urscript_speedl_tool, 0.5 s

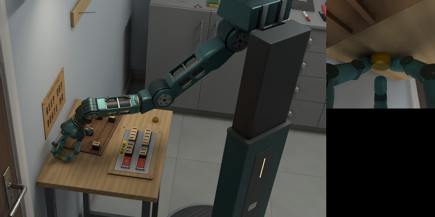R -311 1218 1352, -43 81 -40, 30 -29 -91, 23, tips 0 -22 152, 19 11 152, -14 8 150. Base. Camera 1239, 4 58 81, 100 -7 0

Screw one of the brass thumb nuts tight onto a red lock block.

speedl(in_tool([-0.033, 0.037, -0.081, -0.06, 0.04, -0.10]), a=5)
rq_move(220)
set_thumb([0.000, -0.007, 0.002])
set_index([0.013, 0.007, 0.005])
set_middle([-0.011, 0.007, 0.005])
set_base([0.000, 0.000, 0.000])
